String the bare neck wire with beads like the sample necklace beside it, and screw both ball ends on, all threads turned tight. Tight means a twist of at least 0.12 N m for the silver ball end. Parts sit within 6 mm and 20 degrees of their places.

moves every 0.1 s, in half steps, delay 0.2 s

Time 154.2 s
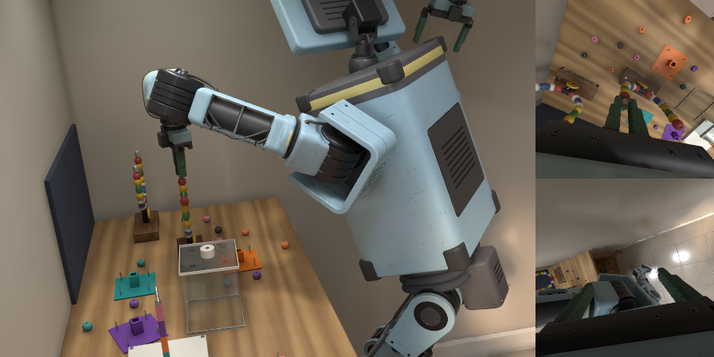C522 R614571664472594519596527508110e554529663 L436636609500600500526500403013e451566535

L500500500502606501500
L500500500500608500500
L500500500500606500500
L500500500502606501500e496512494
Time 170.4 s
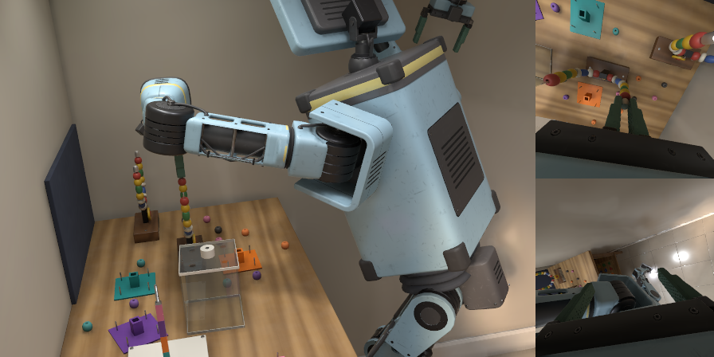C522 R614571664472594519596527508110e554529663 L436636610500600500477500597013e447580532

hold
L500500500500514500500
L500500500500530500500
L500500500500536500500
L500500500500538500500
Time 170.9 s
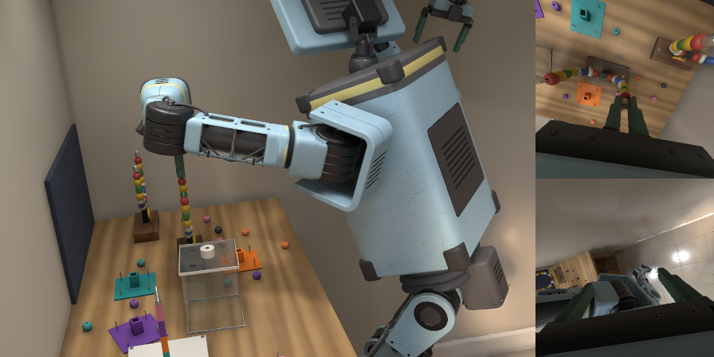C522 R614571664472594519596527508110e554529663 L436636610500600500483500599013e446580532

L500500500502538501500
L500500500502534501500
L501500498500522500500
hold
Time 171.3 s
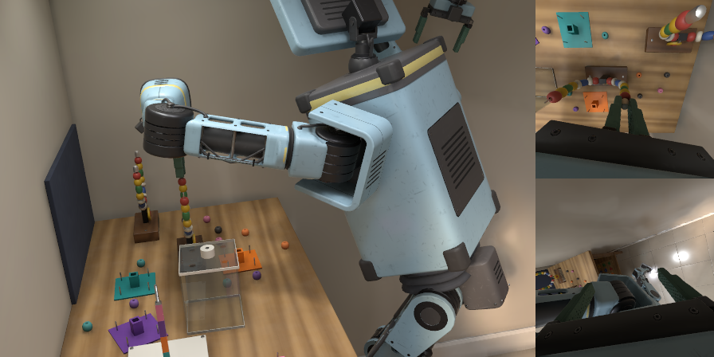C522 R614571664472594519596527508110e554529663 L436636610500600501510499599013e446581532

hold
hold
L500500500500502500524
hold
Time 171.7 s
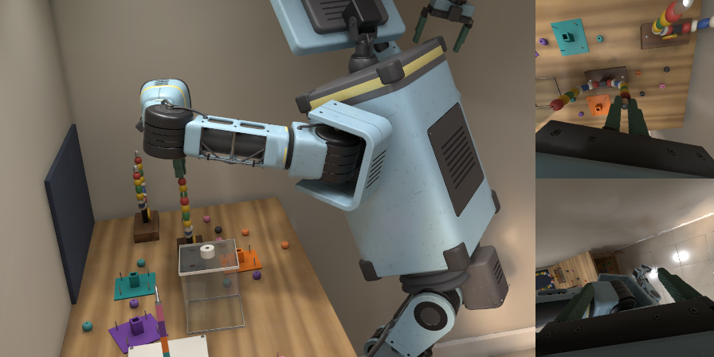C522 R614571664472594519596527508110e554529663 L436636610500600501516499599013e446581532

hold
hold
L499488496500494500500
L499464489500484500500
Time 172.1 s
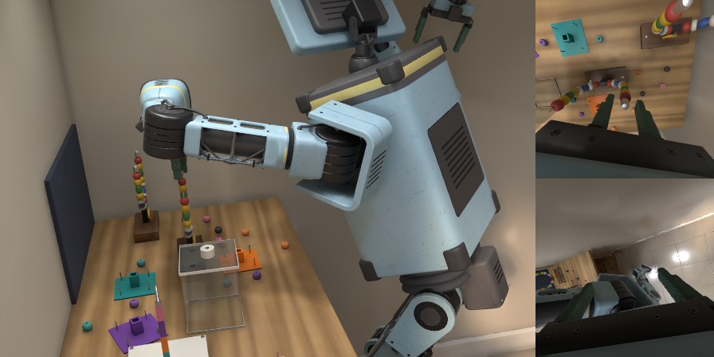C522 R614571664472594519596527508110e554529663 L436636610500600501517499598037e446581532

L494452468500476500500e505474472
L487456438500468500500e506478445
L485470416500464500500e508486427
L482484407500464500500
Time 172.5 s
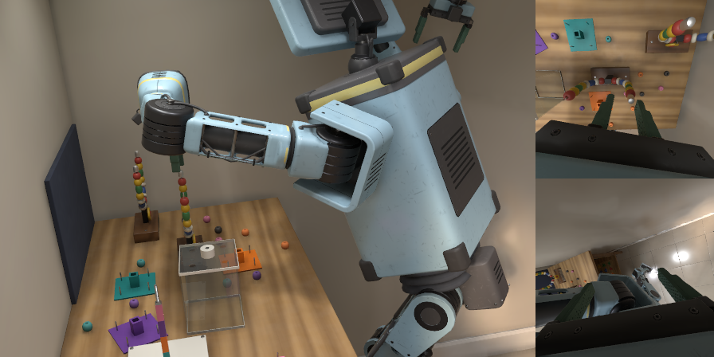C522 R614571664472594519596527508110e554529663 L435627602500600501500499600037e447577525

L482504407499464497500
L482518407499464497500
L481522409500464500500
L483528409500464500500
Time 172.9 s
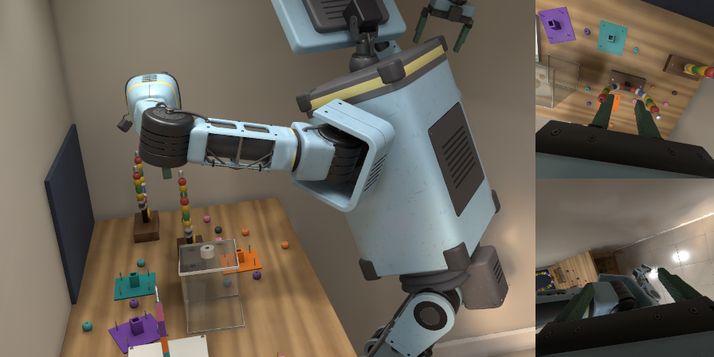C522 R614571664472594519596527508110e554529663 L431627582500600501472499596037e450579506

L484534412498464499500
L481536413498464499500e527520435
L483540416498464499500e530520438
L483542416500464500500e534526440
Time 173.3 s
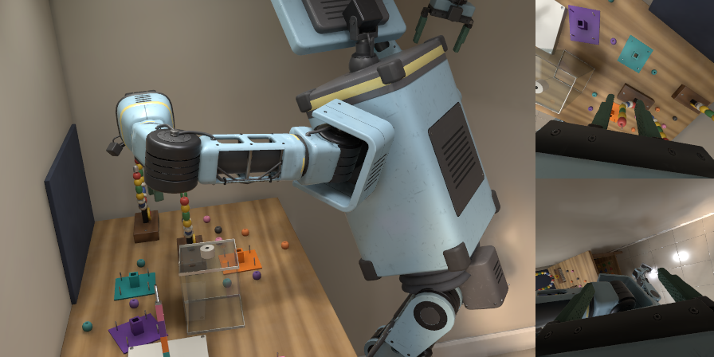C522 R614571664472594519596527508110e554529663 L427634562500600501447499585037e456584490

L484542418500464500500
L484546418500464500500
L484550418500464500500
L483550420500464500500
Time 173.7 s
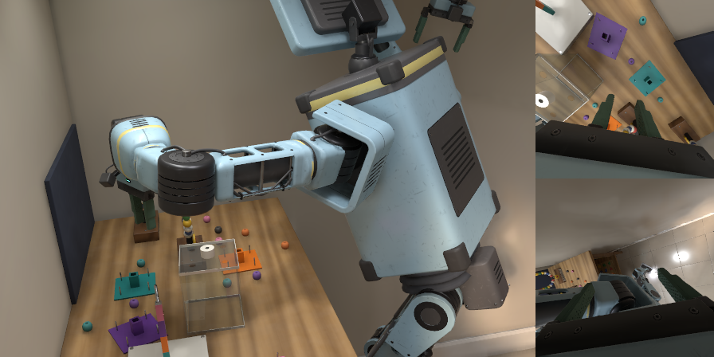C522 R614571664472594519596527508110e554529663 L423644544500600501426500567037e464590477

L483550420498464499500
L485550421498464499500
L485552421500464500500
L485552421499466502500
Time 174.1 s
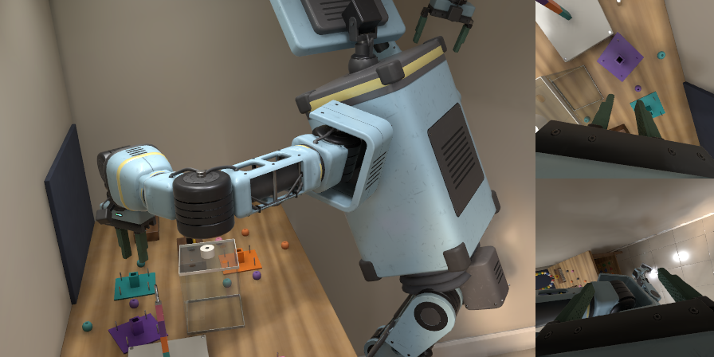C522 R614571664472594519596527508110e554529663 L419655526500600500410500544037e471596469

L483552420499466502500
L485552421500464500500
L485552421500464500500
L485550423498464499500
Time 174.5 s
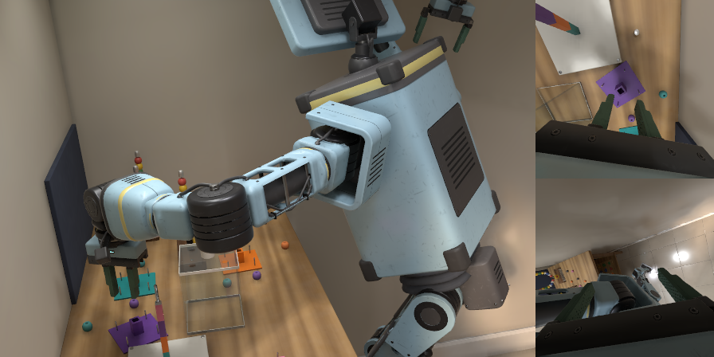C522 R614571664472594519596527508110e554529663 L416666509500600501402500518037e478599463

L485550421498464499500
L483550420500464500500
L486544430499468502500
L491532448499476502500
